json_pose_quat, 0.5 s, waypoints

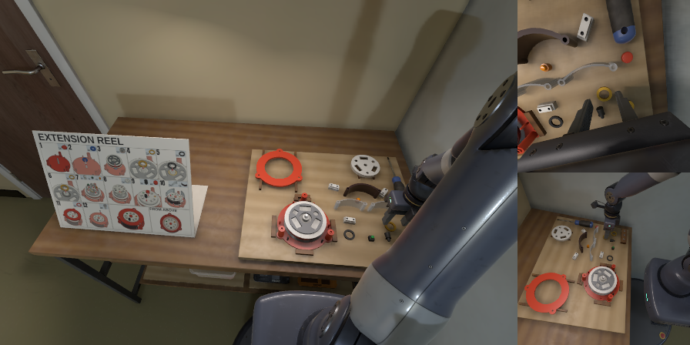R 388 -212 857, 0 0 -100, 0 -100 0, 43. Base. Camera 16 158 1511, 62 5 -78, 7 -100 0
{"arm": {"position": [0.388, -0.212, 0.857], "rotation": [0.000, -1.000, -0.002, -0.002], "gripper": 0.043}, "base": [0.000, 0.000, 0.000]}

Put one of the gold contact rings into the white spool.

{"arm": {"position": [0.388, -0.214, 0.830]}}
